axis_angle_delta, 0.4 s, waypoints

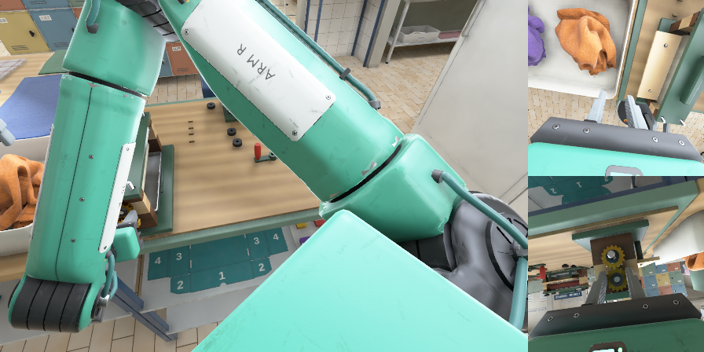R 506 -46 108, 74 -45 -50, 52 86 0, 33. L 706 48 239, 1 -1 -100, -51 -86 0, 34. Base. Head -44 47. Camera 114 -54 534, 49 -47 -74, -69 -72 0

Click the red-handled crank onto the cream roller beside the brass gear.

right position: -1.1 0.3 1.0; rotation: 0.15 0.94 0.30 0.4; gripper: 3.5
left position: 0.0 0.0 0.0; rotation: -0.12 -0.99 -0.11 0.4
base: 0.0 0.0 0.0
